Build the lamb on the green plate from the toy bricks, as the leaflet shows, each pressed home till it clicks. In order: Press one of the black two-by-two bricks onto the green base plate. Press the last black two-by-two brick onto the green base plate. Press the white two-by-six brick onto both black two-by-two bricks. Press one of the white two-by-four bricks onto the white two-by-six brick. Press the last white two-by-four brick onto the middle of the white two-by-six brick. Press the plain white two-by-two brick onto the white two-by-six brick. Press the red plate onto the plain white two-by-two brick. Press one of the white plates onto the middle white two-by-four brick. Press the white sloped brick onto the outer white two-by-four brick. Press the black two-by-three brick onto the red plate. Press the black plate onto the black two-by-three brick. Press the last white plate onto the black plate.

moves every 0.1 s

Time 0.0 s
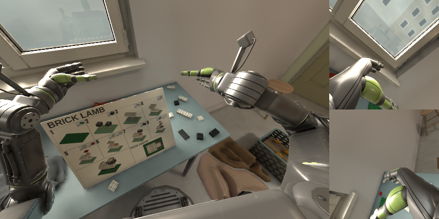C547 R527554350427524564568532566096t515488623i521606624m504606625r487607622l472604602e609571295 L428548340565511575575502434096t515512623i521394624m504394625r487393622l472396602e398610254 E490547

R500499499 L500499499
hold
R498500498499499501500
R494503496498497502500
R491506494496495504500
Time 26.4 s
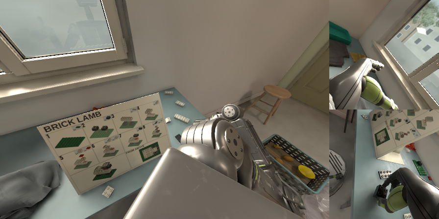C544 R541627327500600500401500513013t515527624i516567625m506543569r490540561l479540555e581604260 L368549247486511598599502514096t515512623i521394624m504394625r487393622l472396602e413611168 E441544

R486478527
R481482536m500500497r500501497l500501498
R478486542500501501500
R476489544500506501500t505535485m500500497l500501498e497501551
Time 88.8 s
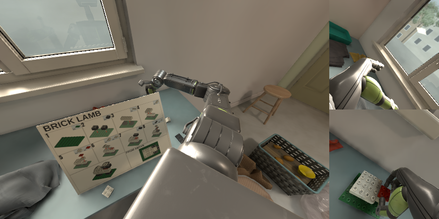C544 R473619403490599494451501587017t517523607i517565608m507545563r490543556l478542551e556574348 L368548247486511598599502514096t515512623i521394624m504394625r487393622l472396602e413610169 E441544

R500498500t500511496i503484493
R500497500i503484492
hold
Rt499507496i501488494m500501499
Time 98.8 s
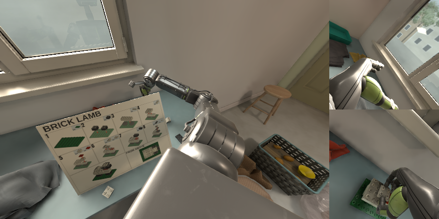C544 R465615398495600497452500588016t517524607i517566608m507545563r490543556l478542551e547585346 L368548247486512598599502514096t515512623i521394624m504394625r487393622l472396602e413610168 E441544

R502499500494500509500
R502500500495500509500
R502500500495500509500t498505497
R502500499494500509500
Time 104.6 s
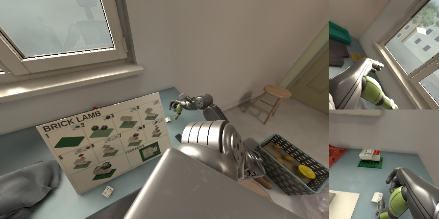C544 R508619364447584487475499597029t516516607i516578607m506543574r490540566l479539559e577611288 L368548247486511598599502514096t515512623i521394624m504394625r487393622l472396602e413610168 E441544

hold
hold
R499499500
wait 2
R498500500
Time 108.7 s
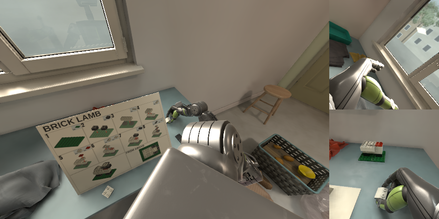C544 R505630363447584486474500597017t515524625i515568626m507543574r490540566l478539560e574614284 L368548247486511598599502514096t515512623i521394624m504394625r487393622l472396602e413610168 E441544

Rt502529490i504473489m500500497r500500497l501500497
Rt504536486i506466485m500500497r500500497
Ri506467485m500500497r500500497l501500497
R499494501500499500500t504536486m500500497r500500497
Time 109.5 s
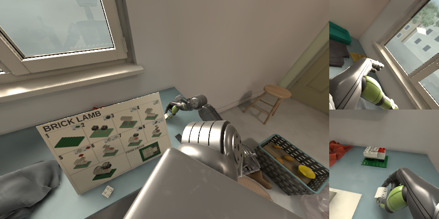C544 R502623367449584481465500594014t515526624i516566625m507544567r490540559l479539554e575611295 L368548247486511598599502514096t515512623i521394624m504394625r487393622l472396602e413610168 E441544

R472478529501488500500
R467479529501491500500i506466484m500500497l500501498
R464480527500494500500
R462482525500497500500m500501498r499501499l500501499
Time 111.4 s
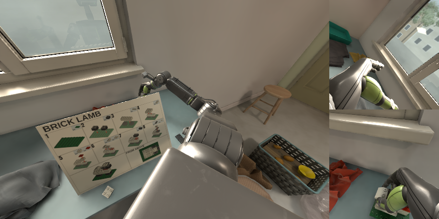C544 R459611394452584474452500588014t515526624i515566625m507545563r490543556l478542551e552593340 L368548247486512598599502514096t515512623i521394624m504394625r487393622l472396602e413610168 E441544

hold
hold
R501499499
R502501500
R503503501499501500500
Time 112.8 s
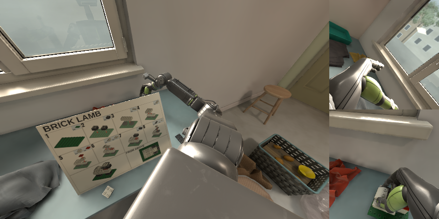C544 R461613395452584474453501588014t515526624i515566625m507545563r490543556l478542551e552594339 L368548247486511598599502514096t515512623i521394624m504394625r487393622l472396602e413610168 E441544

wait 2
R500504499
R500508499
R500511499
R500514498
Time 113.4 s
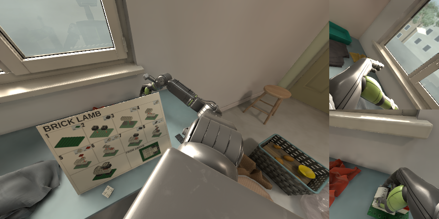C544 R460614396451583474453500588014t516526624i515566625m507545563r490543556l478542551e552595339 L368548247486511598599502514096t515512623i521394624m504394625r487393622l472396602e413610168 E441544

R500513499
R500512499
R500506498
R500501499
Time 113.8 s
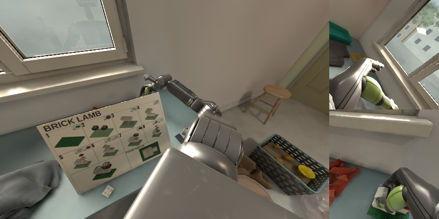C544 R461614396451583474453500588014t516526624i515566625m507545563r490543556l478542551e552595339 L368548247486511598599502514096t515512623i521394624m504394625r487393622l472396602e413610169 E441544

R500500499
hold
hold
R500499498500500500500t503527490i505474490
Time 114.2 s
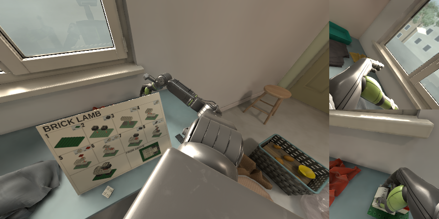C544 R461614395452584474453500588014t516526624i515566625m507545563r490543556l478542551e552595339 L368548247486512598599502514096t515512623i521394624m504394625r487393622l472396602e413610168 E441544

R500498499t501510498i502491498
Rt500499500i499501500
R500496499t499497500i498503500
R501489498t500495500i499504500
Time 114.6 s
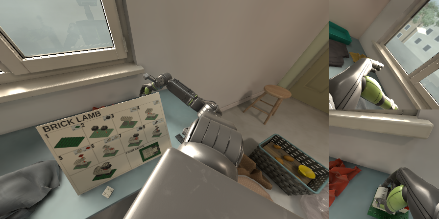C544 R461613395452584473453501588019t516523624i516569626m507545563r490543556l478542551e552594339 L368548247486512598599502514096t515512623i521394624m504394625r487393622l472396602e413610168 E441544

R504482497t500489500i499511500m500499505r500498504l500498503
R515478493t500491500m500498507r500499504l500499503
R528480487t500495500i500505500m500499508r500498507l501498506
R538487480t499500500m500500506r500500504l501499503
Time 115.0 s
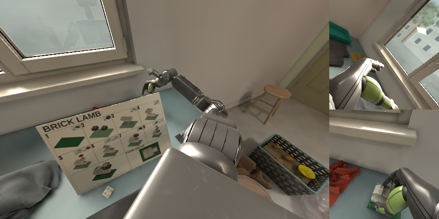C544 R469605391452584474453500588031t516515624i515578626m507543571r490541562l478540555e558593337 L368548247486512598599502514096t515512623i521394624m504394625r487393622l472396602e413610168 E441544

R544496476500499500500r500500503l501498503
R546501474m499500502r500500502l501499503
R546503474500499500500r500500502
R546505474500498499500m500500501r500500502
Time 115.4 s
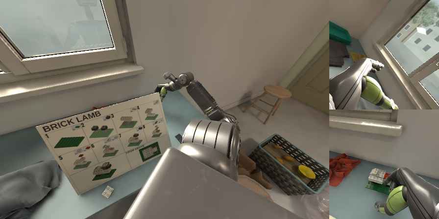C544 R489606381452584474452500588030t515516625i515578626m506543573r490541565l479539559e568600323 L368548247486511598599502514096t515512623i521394624m504394625r487393622l472396602e413610168 E441544

R545506473
R545506473500498500500r500499501l500500501
R544506473
R544506472
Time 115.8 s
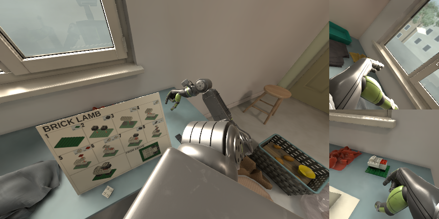C544 R508609369452584474451499587030t515516625i515578626m506543574r490540566l479539560e575606306 L368548247486511598599502514096t515512623i521394624m504394625r487393622l472396602e413610168 E441544

R544506472499498499500
R544506472
R544506472
R543506472500498500500
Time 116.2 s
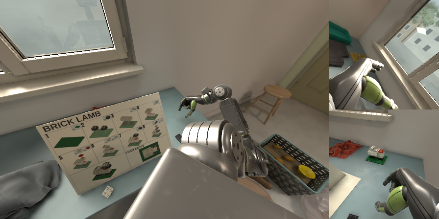C544 R528611357453584473449500586030t515516625i515578626m506543574r490540566l479539560e579608289 L368548247486511598599502514096t515512623i521394624m504394625r487393622l472396602e413610168 E441544

R543507472
R543507472
R542507472499499500500
R542507472499498500500
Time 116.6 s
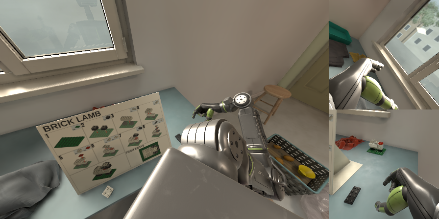C544 R547614345453584472448500585030t515516625i515578626m506543574r490540566l479539560e581607273 L368548247486511598599502514096t515512623i521394624m504394625r487393622l472396602e413610168 E441544

R541508472500498500500
R537508474500498500500
R532508477
R524508483
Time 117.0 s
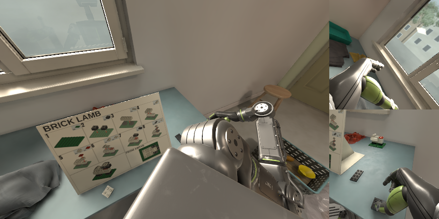C544 R563618335454584471446499584030t515516625i515578626m506543574r490540566l479539560e582604263 L368548247486511598599502514096t515512623i521394624m504394625r487393622l472396602e413610168 E441544

R515507489500499499500
R507504495
hold
hold
hold
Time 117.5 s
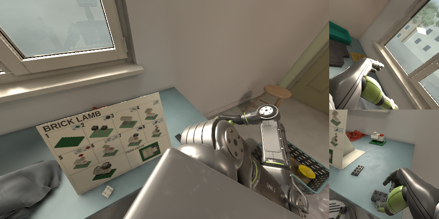C544 R566620332455584471445500584030t515516625i515578626m506543574r490540566l479539560e582604260 L368548247486511598599502514096t515512623i521394624m504394625r487393622l472396602e413610168 E441544

hold
hold
R498500502
hold
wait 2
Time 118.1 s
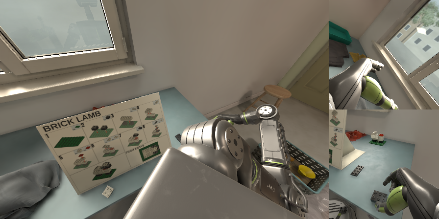C544 R565620333455584471445500584030t515516625i515578626m506543574r490540566l479539560e582604261 L368548247486511598599502514096t515512623i521394624m504394625r487393622l472396602e413610168 E441544

R494504496t500503500i500496500
R490509493t501510499i501490499m500500498r500500498l500501498
R491516495499499500500t500505499i500496499m500501500r500501500l500501500
R495520498t500499500i499502500m500500501r500500501
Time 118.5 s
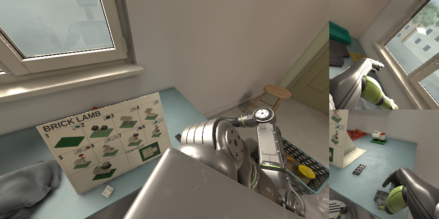C544 R563624331455584470445500583020t515522624i516571625m506543573r490540565l479539559e579606258 L368548247486511598599502514096t515512623i521394624m504394625r487393622l472396602e413610169 E441544

R498518499l500500501
R499513499
R499506500i500501500
hold
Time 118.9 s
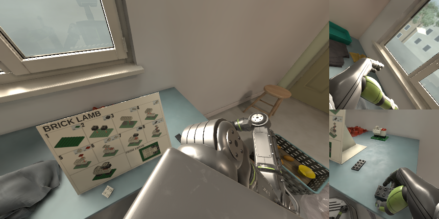C544 R562630330455584469445500583026t515518624i515575625m506543574r490540566l478539560e577608258 L368548247486511598599502514096t515512623i521394624m504394625r487393622l472396602e413610168 E441544

R499500501500500500500
hold
Rt500505500i500495500
hold
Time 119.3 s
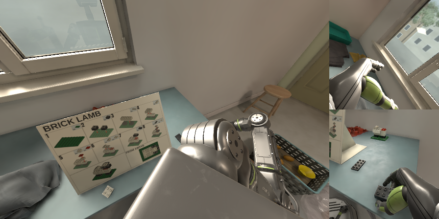C544 R562631331455584469445500583025t515519624i515575625m506543574r490540566l478539560e577608258 L368548247486511598599502514096t515512623i521394624m504394625r487393622l472396602e413610168 E441544

Rt500505500i500495500
Rt500504500i500495500
Rt500504500i500495500
Rt500504500i500495500
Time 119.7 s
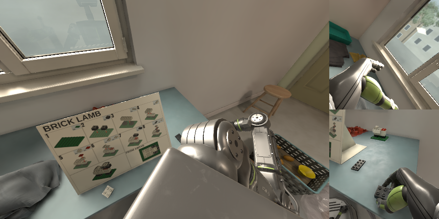C544 R562631331455584469445500583016t515524625i515569626m507543574r490540566l478539560e577608258 L368548247486511598599502514096t515512623i521394624m504394625r487393622l472396602e413610168 E441544

Rt500506499i501494499r500500499
Rt502519495i503481494m500500497r500500497l501500498
Rt503532488i505469487
Rt504535485i506466484m500500497r500500497l501500497
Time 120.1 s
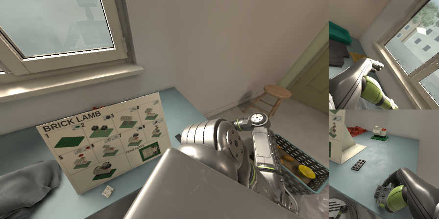C544 R562631331455584469445500583013t515527624i517567625m507543572r490540564l479539558e577608258 L368548247486511598599502514096t515512623i521394624m504394625r487393622l472396602e413610168 E441544

R499497500t504536485i505465484m500500497r500500497
R497491503m500500497r500500497l500500498e500501504
R492483507m500500497r500500497l500500498
R483479515m500500497r500500497l500500498
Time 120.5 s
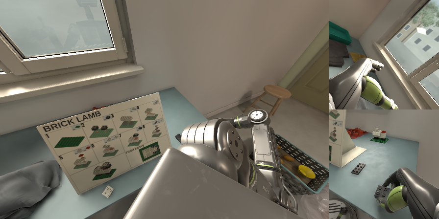C544 R560626333455584470445500583013t515527624i515567625m507543568r490540560l479539555e578608260 L368548247486511598599502514096t515512623i521394624m504394625r487393622l472396602e413610168 E441544

R474479523
R467481529500501500500t505535485m500500497r500501497l500501498
R462484532
R460487533500501500500m500500497l500501498
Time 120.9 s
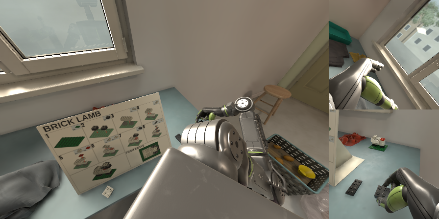C544 R545618345455584470445501584013t515527624i515567625m507543565r490541557l479540553e580608271 L368548247486511598599502514096t515512623i521394624m504394625r487393622l472396602e413610168 E441544

R460488533500501500500
R460489533500502500500m500501498r499501499l500501499
R459490533
R458491533
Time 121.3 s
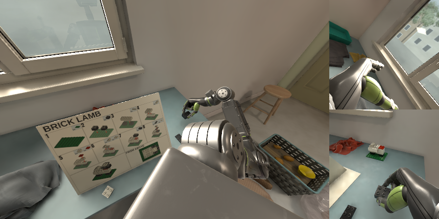C544 R528614360454584470446501584013t515527624i515567625m507544563r490541556l478541551e579609287 L368548247486511598599502514096t515512623i521394624m504394625r487393622l472396602e413610168 E441544

R459492533501501500500m500501500r500502499
R459493532
R459493532501502500500
R458493533
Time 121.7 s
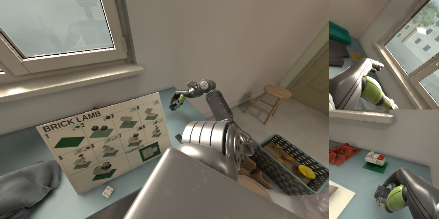C544 R510611374454584471448500585014t515527624i515567625m507545563r490543556l478542551e575607305 L368548247486511598599502514096t515512623i521394624m504394625r487393622l472396602e413610168 E441544

R458494533
R458494532500501501500
R459495532500502501500
R458495532501502500500
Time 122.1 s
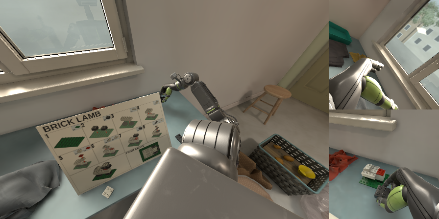C544 R494609386453583471449501586014t515527624i515567625m507545563r490543556l478542551e568601322 L368548247486512598599502514096t515512623i521394624m504394625r487393622l472396602e413610168 E441544

R458496531
R461497529
R466499525
R475502518
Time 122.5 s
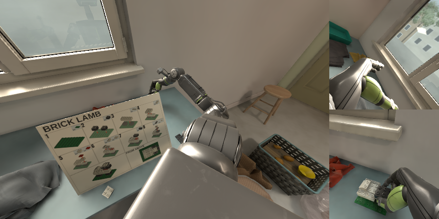C544 R476608400453584472449501586014t515527624i515567625m507545563r490543556l478542551e559593336 L368548247486512598599502514096t515512623i521394624m504394625r487393622l472396602e413610168 E441544

R484505511
R492504505
hold
hold
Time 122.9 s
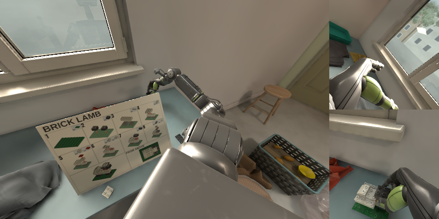C544 R473610403453584472450500586014t515527624i515567625m507545563r490543556l478542551e555592339 L368548247486512598599502514096t515512623i521394624m504394625r487393622l472396602e413610168 E441544

R500499499500501500500
hold
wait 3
R500498498
R501498497
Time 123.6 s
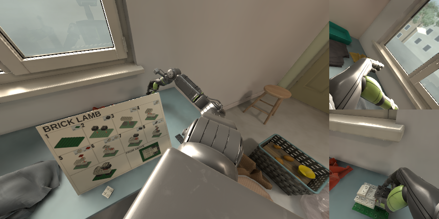C544 R473610403453584473450500587014t515527624i515567625m507545563r490543556l478542551e555592339 L368548247486512598599502514096t515512623i521394624m504394625r487393622l472396602e413610168 E441544

hold
hold
hold
R502500499501500500500
R503501499
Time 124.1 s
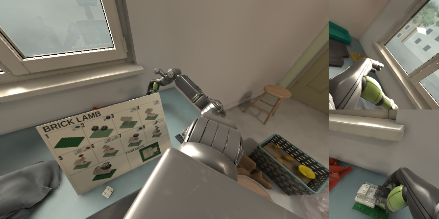C544 R474610402453584473450500587014t515527624i515567625m507545563r490543556l478542551e556593338 L368548247486512598599502514096t515512623i521394624m504394625r487393622l472396602e413610168 E441544

R502502499501499500500
R501502499
R500501499
R500501500
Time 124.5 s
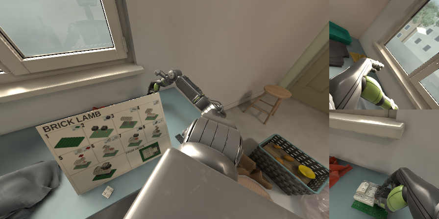C544 R475611402453584473450499586014t515527624i515567625m507545563r490543556l478542551e556593338 L368548247486512598599502514096t515512623i521394624m504394625r487393622l472396602e413610168 E441544

hold
R499500499
R499500499
R500500499
